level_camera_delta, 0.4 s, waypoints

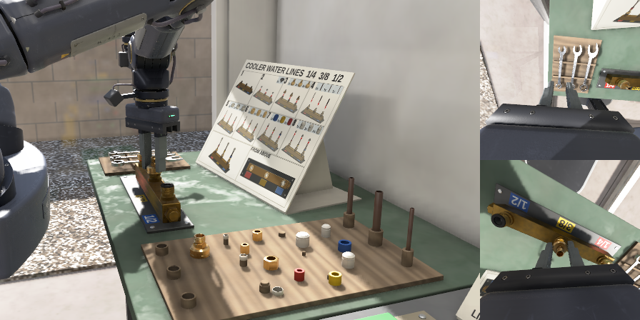R -173 274 999, 0 100 0, -78 0 62, 30. L -264 181 1326, 0 100 0, 35 0 -94, 24. Base. Camera 1131, 0 26 97, 100 -1 0

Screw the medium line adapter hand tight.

R500501500500546500470 L500500500 B500500500
